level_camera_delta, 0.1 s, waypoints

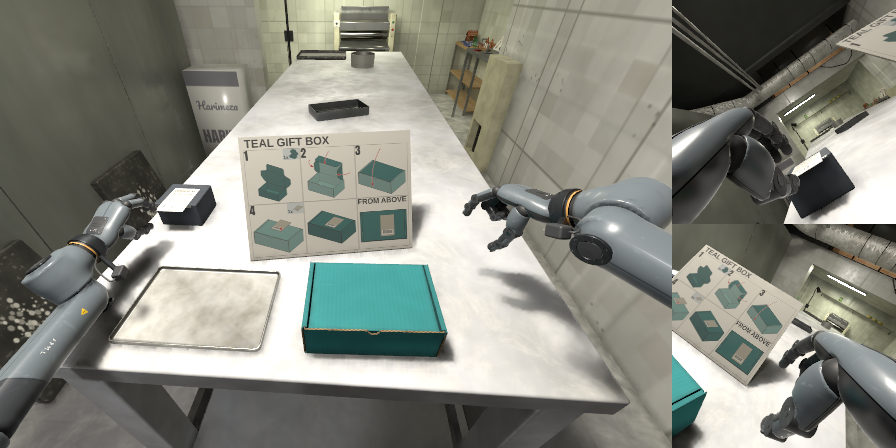R 289 367 458, -27 92 28, -27 -35 90, 44, tips 17 5 124, 27 87 125, 6 44 75, -13 40 67. L -454 434 577, 14 58 80, -4 81 -58, 26, tips 17 -26 124, 25 -68 124, 6 -68 124, -13 -40 67. Base. Head 3 38. Camera 542, 0 62 79, 100 0 0

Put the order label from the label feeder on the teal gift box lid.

R500497497500500500499t500500500i500500500m500500499r500500500 L500498497500500500499t500500500i500500500m500501500r500500500 B508500500 E502500
